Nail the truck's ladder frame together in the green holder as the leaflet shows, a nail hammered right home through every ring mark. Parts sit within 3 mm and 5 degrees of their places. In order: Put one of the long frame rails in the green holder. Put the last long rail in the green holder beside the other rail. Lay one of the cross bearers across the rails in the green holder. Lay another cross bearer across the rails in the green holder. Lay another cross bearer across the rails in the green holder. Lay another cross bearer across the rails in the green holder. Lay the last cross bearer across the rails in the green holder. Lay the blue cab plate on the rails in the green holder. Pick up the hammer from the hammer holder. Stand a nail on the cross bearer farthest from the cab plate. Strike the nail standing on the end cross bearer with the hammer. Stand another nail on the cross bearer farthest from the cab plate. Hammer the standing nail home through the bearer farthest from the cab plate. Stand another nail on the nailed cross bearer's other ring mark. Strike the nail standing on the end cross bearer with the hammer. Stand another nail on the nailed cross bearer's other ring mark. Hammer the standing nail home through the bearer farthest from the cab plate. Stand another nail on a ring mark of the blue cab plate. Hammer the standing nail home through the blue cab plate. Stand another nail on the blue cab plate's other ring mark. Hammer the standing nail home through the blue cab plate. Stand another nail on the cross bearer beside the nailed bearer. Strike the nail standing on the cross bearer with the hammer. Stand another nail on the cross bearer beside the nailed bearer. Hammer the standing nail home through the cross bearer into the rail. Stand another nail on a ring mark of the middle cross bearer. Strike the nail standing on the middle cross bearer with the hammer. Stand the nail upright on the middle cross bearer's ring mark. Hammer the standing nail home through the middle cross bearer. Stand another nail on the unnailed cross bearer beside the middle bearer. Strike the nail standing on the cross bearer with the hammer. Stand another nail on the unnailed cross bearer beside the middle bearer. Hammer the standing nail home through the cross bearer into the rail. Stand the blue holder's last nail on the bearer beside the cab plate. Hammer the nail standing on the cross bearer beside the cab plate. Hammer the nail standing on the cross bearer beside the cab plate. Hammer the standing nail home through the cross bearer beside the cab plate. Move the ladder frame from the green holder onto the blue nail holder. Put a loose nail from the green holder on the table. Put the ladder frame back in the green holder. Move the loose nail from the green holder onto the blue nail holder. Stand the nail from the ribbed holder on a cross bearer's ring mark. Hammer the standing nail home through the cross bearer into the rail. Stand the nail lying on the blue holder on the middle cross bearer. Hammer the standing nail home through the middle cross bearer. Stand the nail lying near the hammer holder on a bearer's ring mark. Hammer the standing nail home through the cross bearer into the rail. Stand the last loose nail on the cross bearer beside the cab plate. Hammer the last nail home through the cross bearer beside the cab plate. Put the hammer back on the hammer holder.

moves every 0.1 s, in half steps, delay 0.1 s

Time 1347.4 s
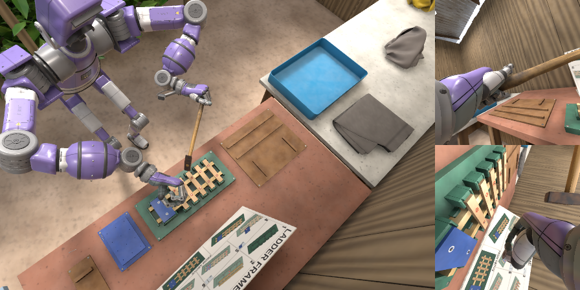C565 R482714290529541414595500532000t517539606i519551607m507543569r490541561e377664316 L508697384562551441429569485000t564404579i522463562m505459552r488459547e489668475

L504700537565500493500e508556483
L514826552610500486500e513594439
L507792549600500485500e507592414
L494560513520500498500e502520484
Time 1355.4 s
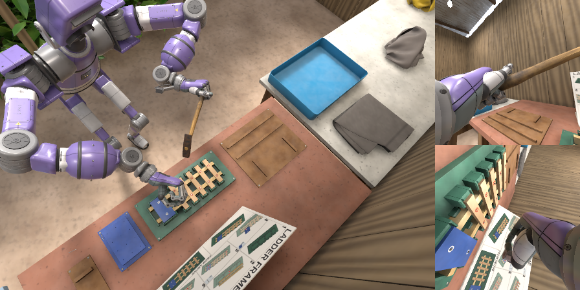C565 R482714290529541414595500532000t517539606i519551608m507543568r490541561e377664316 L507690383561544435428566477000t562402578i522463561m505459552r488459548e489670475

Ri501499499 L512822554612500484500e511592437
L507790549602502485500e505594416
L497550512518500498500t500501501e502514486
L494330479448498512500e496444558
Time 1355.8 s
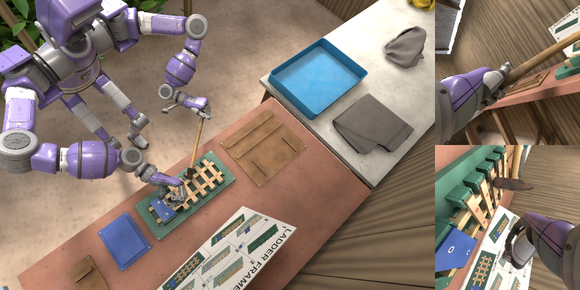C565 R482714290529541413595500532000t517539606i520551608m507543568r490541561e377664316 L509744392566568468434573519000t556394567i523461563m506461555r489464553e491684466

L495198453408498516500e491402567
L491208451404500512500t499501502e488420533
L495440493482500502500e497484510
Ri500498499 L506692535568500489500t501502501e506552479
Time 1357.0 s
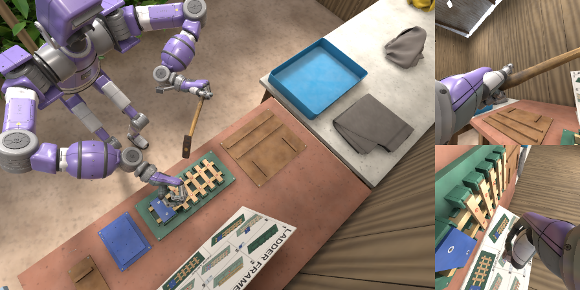C565 R482714290529541414595500532000t517539606i520551607m507543568r490541561e377664316 L507690383561545435428566477000t563402578i522463561m505459552r488459548e489670475

L512824554612500484500e511592435
L507788549600502485500e505592416
L496556514518500498500e502516486
L494346485455498511500e498442558
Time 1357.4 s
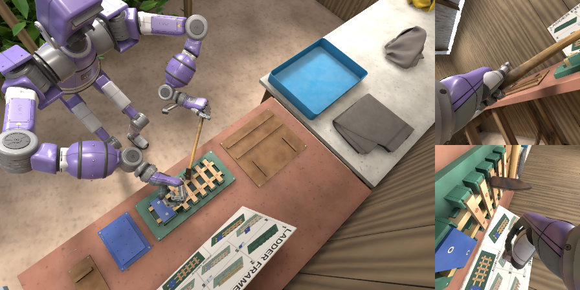C565 R482714290529541413595500532000t517539606i520551607m507543568r490541561e377664316 L509745392566568468434573519000t555393567i523461563m506461555r489464553e491684466

L498336480457498507500
L497426490t499502502
L498492500500500500500t500502502
L500494498t501502501
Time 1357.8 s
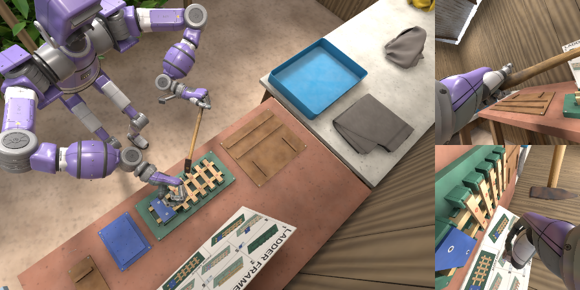C565 R482714290529541414595500532000t517539606i520551607m507543568r490541561e377664316 L508720389564562454431572501000t563403578i522463561m505459552r488459548e490677472

L500474496490500503500
L497358475447500508500e495462524
L494278463416500513500e490444521
Re500500500 L497446494477500504500e497488508
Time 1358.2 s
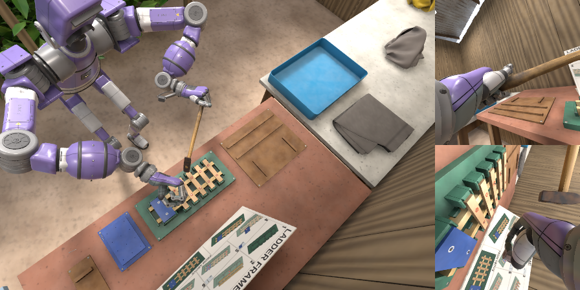C565 R482714290529541414595500532000t517539606i520551607m507543568r490541561e377664316 L508700384562551441429569485000t564404578i522463561m505459552r488459548e489670475

L504692533563500493500e507552475
L512826554610500486500e511592435
L506794551600500485500e505596414
L496558514520500498500e502518486
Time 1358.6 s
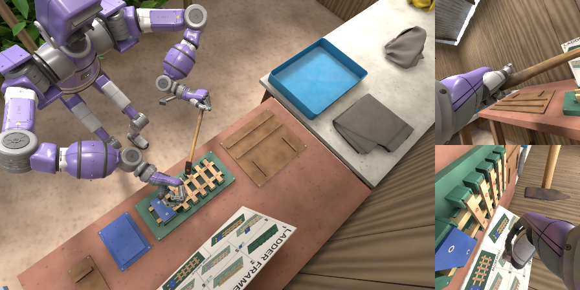C565 R482714290529541414595500532000t517539606i520551607m507543568r490541561e377664316 L510738391566567466433573515000t561399573i522462562m505460553r488460550e491685464

L494326479446498512500e497436560
L495202453410498514500e491404563
L489208451406500512500t499501503e488420537
L495432493479500504500e495484511
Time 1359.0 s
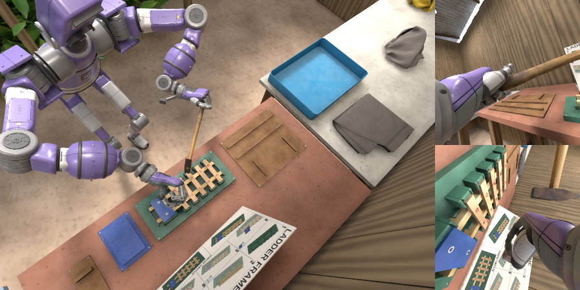C565 R482714290529541414595500532000t517539606i520551607m507543568r490541561e377664316 L508701385562551440429568484000t564404578i522463561m505459552r488459548e489670475

L506690533565500491500t501501502e508548481
L512822554610500484500e511590435
L506794551602502483500e505594414
L496560514523502496500e500522484
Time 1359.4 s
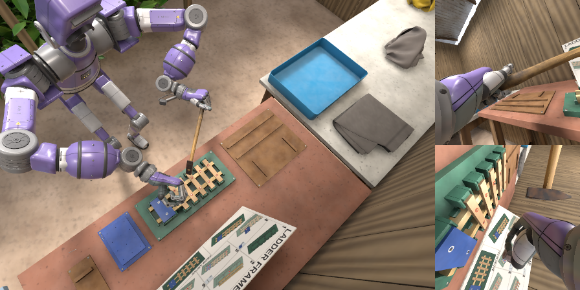C565 R482714290529541414595500532000t517539606i520551607m507543568r490541561e377664316 L509738391566567466433573515000t562399574i522462562m505460553r488461549e491685464

L492324477446500512500e497436562
L494198449408500516500e491400565
L490206449404500514500t499501502e488420535
L495434493480500502500e497484512
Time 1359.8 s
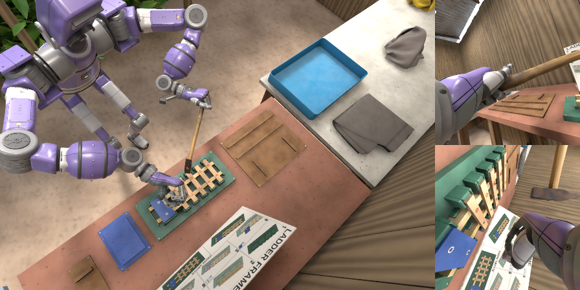C565 R482714290529541414595500532000t517539606i520551607m507543568r490541561e377664316 L508701384562551440428568484000t564403579i522463562m505459552r488459548e489670474

L506688535568500489500t501502501e506552479
L512822554612500484500e511590437
L507788549600502485500e505592418
L497550512518500498500e501516488
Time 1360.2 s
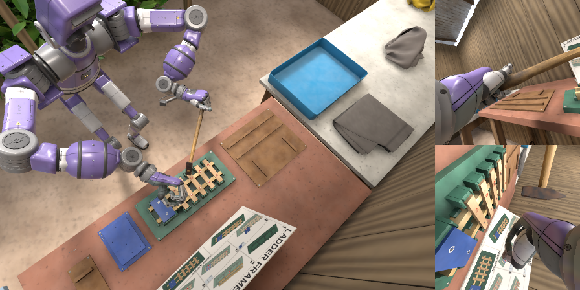C565 R482714290529541414595500532000t517539606i520551607m507543568r490541561e377664316 L509738391566567466434573515000t559398574i522462562m505460553r488460549e491684464

L494330481448498512500e496440556
L495202453410498514500e493402568
Re498498500 L489210451406500512500t500501502e488418537
L495444493482500502500e499484512
